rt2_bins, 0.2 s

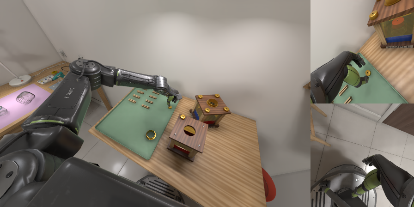R -63 -312 445, 37 52 -77, -38 -67 -64, 96, tips 15 -12 123, 21 106 124, 4 106 125, -13 107 122, -28 104 102. L 563 71 924, -1 0 -100, -90 43 0, 36, tips 15 -21 124, 24 -72 125, 7 -72 125, -10 -40 66, -21 -38 59. Base. Head 19 48. Camera 95 25 1424, 63 22 -74, 32 -95 0

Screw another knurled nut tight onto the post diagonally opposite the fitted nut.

0 128 128 128 128 128 128 0 128 128 128 128 128 128 128 128 128 128 128 128 128 128 128 133 132 120 128 128 149 160 128 128 128 128 128 128 128 128 128 128 128 128 128 128 128 128 128 128 128 128
